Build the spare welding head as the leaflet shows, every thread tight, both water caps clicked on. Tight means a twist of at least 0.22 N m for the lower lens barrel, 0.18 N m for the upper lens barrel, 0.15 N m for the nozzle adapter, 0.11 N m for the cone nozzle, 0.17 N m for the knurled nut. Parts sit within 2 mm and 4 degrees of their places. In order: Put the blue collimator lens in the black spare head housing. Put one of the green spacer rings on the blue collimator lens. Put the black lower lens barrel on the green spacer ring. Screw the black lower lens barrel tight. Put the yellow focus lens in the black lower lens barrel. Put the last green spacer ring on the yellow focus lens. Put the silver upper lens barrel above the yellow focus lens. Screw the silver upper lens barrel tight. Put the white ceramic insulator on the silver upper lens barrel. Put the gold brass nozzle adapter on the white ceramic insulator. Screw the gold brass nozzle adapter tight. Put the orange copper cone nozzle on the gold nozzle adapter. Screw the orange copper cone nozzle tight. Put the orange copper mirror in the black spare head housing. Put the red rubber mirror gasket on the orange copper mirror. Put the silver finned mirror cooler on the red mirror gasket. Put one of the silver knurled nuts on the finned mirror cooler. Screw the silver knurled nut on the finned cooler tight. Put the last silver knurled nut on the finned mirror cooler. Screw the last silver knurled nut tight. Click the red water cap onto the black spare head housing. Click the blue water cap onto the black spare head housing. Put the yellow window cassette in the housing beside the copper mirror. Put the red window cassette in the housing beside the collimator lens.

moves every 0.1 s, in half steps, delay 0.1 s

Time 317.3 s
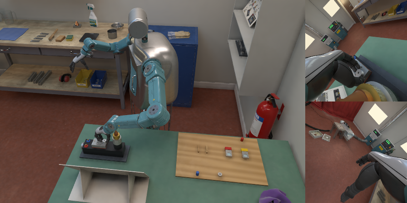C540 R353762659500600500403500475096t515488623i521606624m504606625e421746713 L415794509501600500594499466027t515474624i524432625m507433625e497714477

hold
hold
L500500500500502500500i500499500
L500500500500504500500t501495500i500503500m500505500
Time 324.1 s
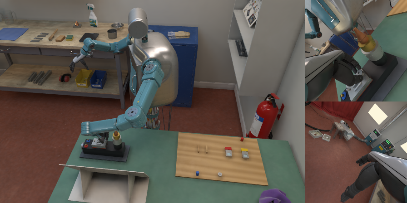C540 R353762659500600500403500475096t515488623i521606624m504606625e421746713 L415794509499600500457500410015t515468624i524437625m506439624e469723482

L503500500498610499500
L501500498498610499500
L501500498498610499500
L501500498498596499500e471490515
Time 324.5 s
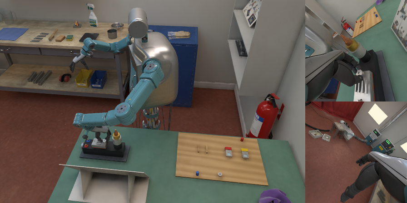C540 R353762659500600500403500475096t515488623i521606624m504606625e421746713 L415794509500600501405500468015t515469624i524438625m506439624e455724489

L501500498498554499500t503486496m500504498
L501498498500518500500
hold
hold
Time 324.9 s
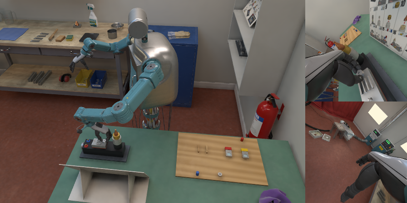C540 R353762659500600500403500475096t515488623i521606624m504606625e421746713 L415794509501600500400501504015t515469624i524438625m506439624e451722491

L500500497500494500500t502491498i499506499m500502499
L500500497500490500500t500498500i500501500m500501500
L502498497499484502500t500501500i500499500m500499500
L502498497499474502500t500501500i500499500m500499500
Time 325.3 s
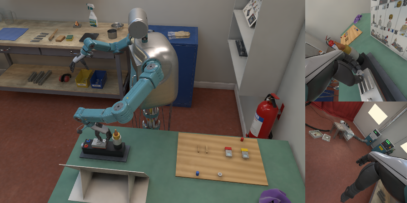C540 R353762659500600500403500475096t515488623i521606624m504606625e421746713 L415794509501600500400501500017t515470624i525437626m507439625e451722491

L501500498500446500500t501502500i500498500m500498500
L500502500500418500500t501502500i500497500m500497500
L498502499500400500500t501503500i500496500m500497500
L500500500500392500500e549500472
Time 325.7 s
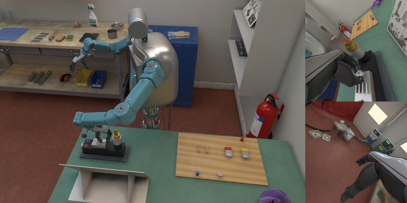C540 R353762659500600500403500475096t515488623i521606624m504606625e421746713 L415794509500600499410500457022t515472624i525435626m507436625e454723490

L500500500500390500500t500501500m500498500
L500500500502390501500
L500500500502390501500
L500498500500390503500i499500500m500499501e589476468
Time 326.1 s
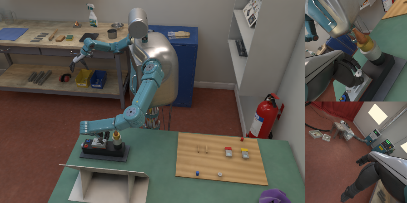C540 R353762659500600500403500475096t515488623i521606624m504606625e421746713 L415794509501600499468500405026t515474624i525433626m507434625e467723483

L500498500499390502500
L500498500502392501500
L500498500502400501500m500499500
L500500500500408503500
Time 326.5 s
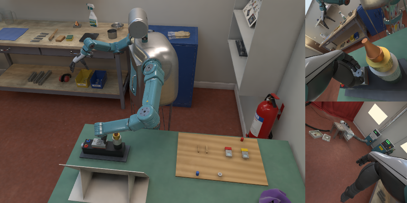C540 R353762659500600500403500475096t515488623i521606624m504606625e421746713 L415794509501600499545499411026t515474624i524433626m507433626e485718478

L499500502500420503500
L500498503500432503500
L499498502502440501500
L499500502502444501500
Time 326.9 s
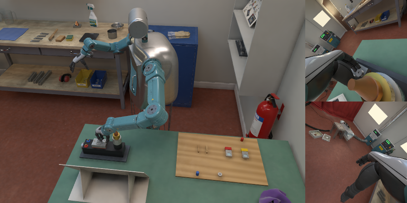C540 R353762659500600500403500475096t515488623i521606624m504606625e421746713 L415794509501600499585499448027t515474624i524433626m507432626e495713476

L499500502502458501500
L499498502502478501500
hold
hold
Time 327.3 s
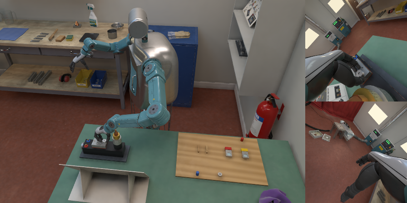C540 R353762659500600500403500475096t515488623i521606624m504606625e421746713 L415794509500600500596500471027t515474624i524433626m507432626e497713476

hold
L501502498500504500500t500495500i500506500m500506500
L501502498500508500500
L500500500499514502500t500495500i500507500m500506500
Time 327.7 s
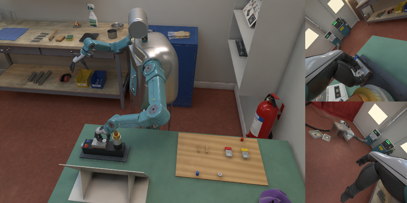C540 R353762659500600500403500475096t515488623i521606624m504606625e421746713 L415794509500600500595500469022t515472624i524435626m507435626e497713476

L500500500499520502500t500501500i500502500m500506500
L500502500498534499500t500495499i500504499m500503499
L501502498500548497500t500489497i499506498m500504498
L501502498501556498500t501486496i499508497m499505497
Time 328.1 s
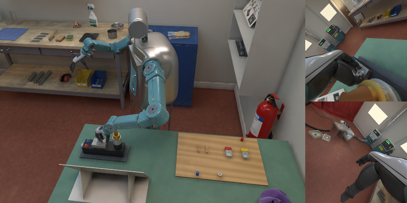C540 R353762659500600500403500475096t515488623i521606624m504606625e421746713 L415794509500600499587499451018t516471625i524438626m507438626e496713476

L501502498500566500500t500489497i499507498m499504498
L502500501500580500500t500488496i499508497m500505497
L502500501500590500500t500487496i498509497
L502500501502600501500t501488496m500506497e427526512
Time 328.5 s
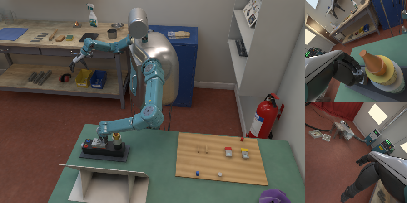C540 R353762659500600500403500475096t515488623i521606624m504606625e421746713 L415795509501600499551499414016t515468624i524438626m506438625e490716477

L502500501500606500500
L502500501500610500500
L502498501498610499500
L502498501498610499500
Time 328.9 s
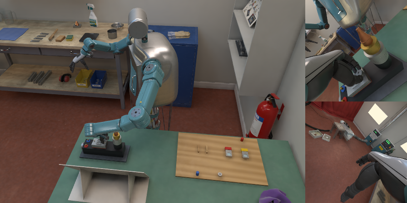C540 R353762659500600500403500475096t515488623i521606624m504606625e421746713 L415795509500600501476500403016t515469624i524438626m506439625e473722481

L503500500498610499500e423504534
L503500500498610499500
L501498498498608499500
L501498498498608499500t502488497i499507498m500503499
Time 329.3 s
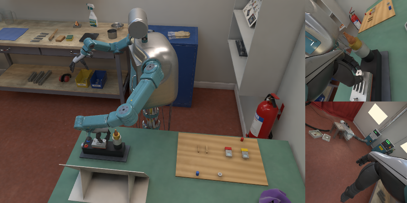C540 R353762659500600500403500475096t515488623i521606624m504606625e421746713 L415795509500600501413500450016t515470624i524438625m506439624e457724488

L501498498500596500500t502486496m500504499e471490515
L501498498500556500500
hold
Li499508497
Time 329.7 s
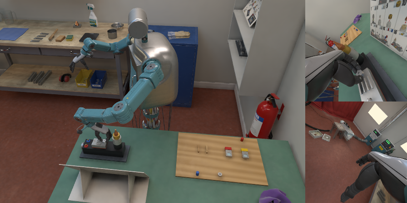C540 R353762659500600500403500475096t515488623i521606624m504606625e421747713 L415794509501600500400501503016t515469624i524438626m506439625e451723491

hold
Lt501491498i499505499m500503499
L501498498499494502500t500498500i500501500m500501500
L501498498499490502500t500501500i500499500m500499500
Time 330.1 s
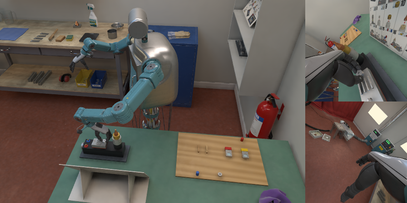C540 R353762659500600500403500475096t515488623i521606624m504606625e421747713 L415794509501600500400501503017t515470624i524438626m506439625e451723491

L501498498500484500500t500501500i500498500m500498500
L501500498500470500500t500501500i500497500m500498500
L500500500500442500500t500502500i500497500m500497500
L500500500500416500500t501503500i500497500m500497500
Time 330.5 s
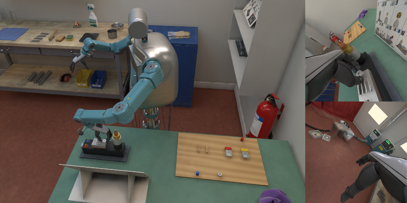C540 R353762659500600500403500475096t515488623i521606624m504606625e421747713 L415794509500600500401500485021t514472624i524436626m506437625e452723491

L500500500500400500500i500497500m500497500
L500500500500394500500t501501500i500497500m500497500e553496471
L500500500500390500500
L500500500499390502500
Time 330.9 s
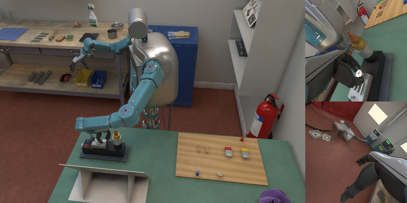C540 R353762659500600500403500475096t515488623i521606624m504606625e421747713 L415794509501600499437500422027t515475624i524432626m506433625e460724486

L500500500500392503500
L500500500502392501500e589476470
L500500500502390501500
L500500500500394503500
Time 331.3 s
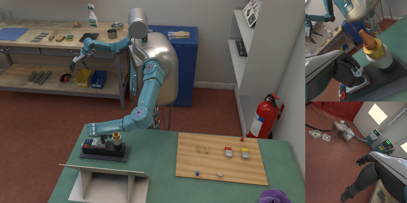C540 R353762659500600500403500475096t515488623i521606624m504606625e421746713 L415794509501600499512499401028t515474624i524432626m506432625e477721480

L502500501500404503500
L502500501499412502500
L502500501500422500500
L500498503502434501500
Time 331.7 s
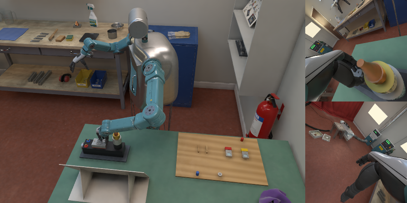C540 R353762659500600500403500475096t515488623i521606624m504606625e421746713 L415795508501600499573498432028t515474624i524432626m506432625e492715477

L500498503502442501500
L500498503500446503500
L499500502500460503500
hold
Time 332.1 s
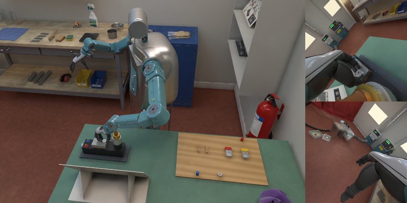C540 R353762659500600500403500475096t515488623i521606624m504606625e421746713 L415794509500600500594499467028t515474624i524432626m506432625e497713476

hold
hold
L500502500500504500500t500495500i500505500m500504500
L500502500500508500500t500494500i500506500m500505500
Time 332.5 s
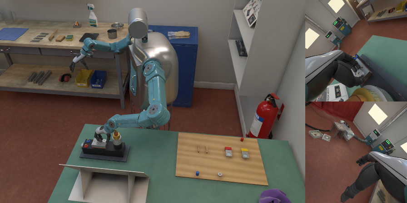C540 R353762659500600500403500475096t515488623i521606624m504606625e421746713 L415794509500600500595500470028t515474624i524432626m506432625e497713476

L500500500500514500500t500494500i500506500m500505500
L498500499500520500500t500495500i500506500m500505500
L500500497500534500500t500501500i500501500m500503500
L501502498500550497500t500495499i499503499m500502499
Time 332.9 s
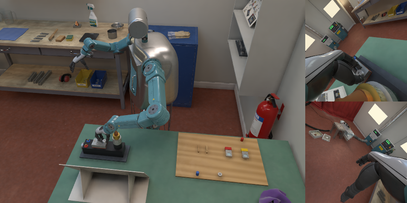C540 R353762659500600500403500475096t515488623i521606624m504606625e421746713 L415794509500600500591500458018t516470625i524438626m506437626e496713476

L500502500500558497500t500489496i499506497m500504497
L500502500500568500500t501484495i498509497m500506497
L502500501502584501500t500486495
L502498501502596501500t500486496m500506498
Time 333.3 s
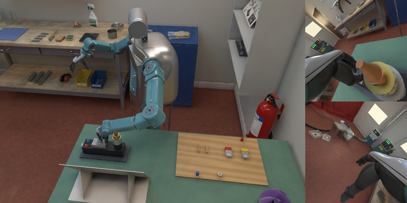C540 R353762659500600500403500475096t515488623i521606624m504606625e421746713 L415795508501600499563499423015t516468624i524437625m506438625e492715477

L499500502500604500500
L500500503500608500500
L502498501500610500500
L502500501498610499500e413516531
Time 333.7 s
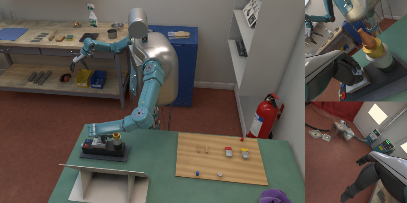C540 R353762659500600500403500475096t515488623i521606624m504606625e421746713 L415795509500600500492500400015t515469624i523438625m506438625e477722480

L500500500498610499500
L500498500498610499500
L503498500498610499500e437498532
L503500500497610500500
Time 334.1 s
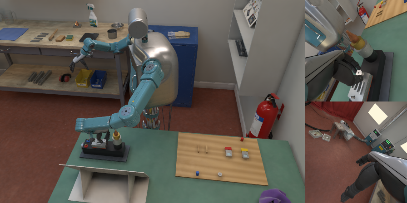C540 R353762659500600500403500475096t515488623i521606624m504606625e421746713 L415795509500600501423501437016t515469624i523438625m506438625e460725487

L501498498497610500500
L501498498497588500500
L501498498497546500500
hold
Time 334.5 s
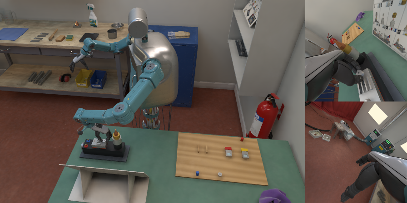C540 R353762659500600500403500475096t515488623i521606624m504606625e421746713 L415795509500600500400500500016t515469624i523438625m506439625e452724491

L501498498500502500500t503485496i499507498
hold
hold
L501498498497496500500t501492498i499504499m500503499
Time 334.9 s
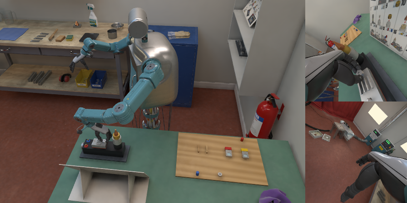C540 R353762659500600500403500475096t515488623i521606624m504606625e421746713 L415795509501600501400501502016t515469625i524438626m506439625e452724492

L501498498499492502500t500499500i500501500m500501500
L501498498499486502500t500501500i500499500m500499500
L501498498500476500500t500502500i500499500m500498500
L501498498500450500500t500502500i500498500m500498500e510496490
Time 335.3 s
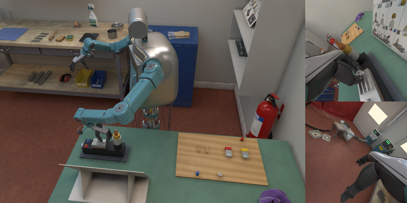C540 R353762659500600500403500475096t515488623i521606624m504606625e421746713 L415794509500600500400500495019t515471625i524437626m506437625e452724491

L501500498500420500500t500502500i500497500m500497500
L500500500500402500500t501503500i500495500m500496500
L500500500500394500500
L500500500500392500500
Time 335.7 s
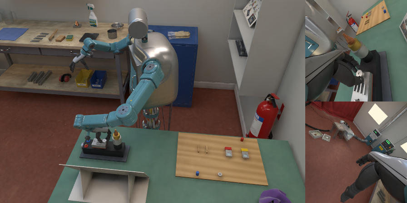C540 R353762659500600500403500475096t515488623i521606624m504606625e421746713 L415794509500600500420500440025t515474625i524433626m506434625e457725488

L500500500500392500500e573488465
L501500498499392502500
L501500498499390502500
L500500500502390501500
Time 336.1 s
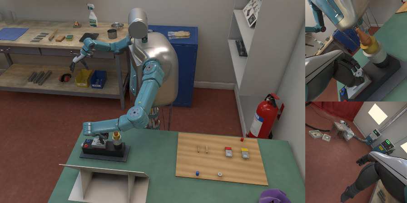C540 R353762659500600500403500475096t515488623i521606624m504606625e421747713 L415794509501600499488499401028t515475625i524432626m506433625e471723482

L500500500502392501500
L500500500500402503500
L500500500499412502500
L502500501499420502500
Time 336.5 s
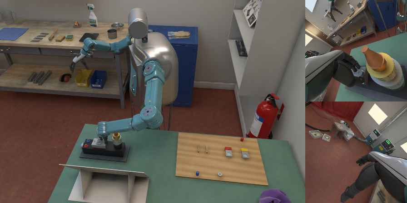C540 R353762659500600500403500475096t515488623i521606624m504606625e421747713 L415794508501600499559499420028t515475625i524432626m506433625e489718477

L500500503500432503500
L500500503502440501500
L500500503502442501500
L500498503502458501500
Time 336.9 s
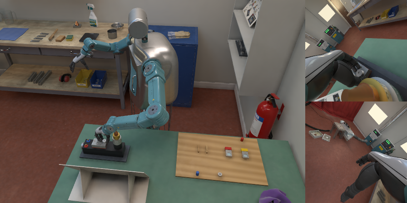C540 R353762659500600500403500475096t515488623i521606624m504606625e421747713 L415795509501600499591499458028t515475625i524432626m506433625e496714476

L499498502502480501500
hold
hold
L500502500t500497500i500502500m500501500
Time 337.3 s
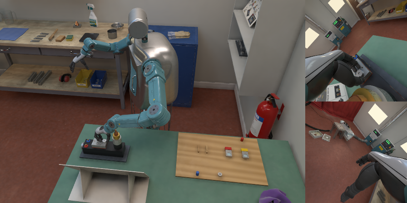C540 R353762659500600500403500475096t515488623i521606624m504606625e421747713 L415794509500600500596500471028t515475625i524432626m506433625e497713477

L500502500500504500500t500492500i500507500m500505500
L500502500499508502500
L500500500499514502500t500493500i500507500m500505500
L500500500500520500500t500499499i500507499m500505500
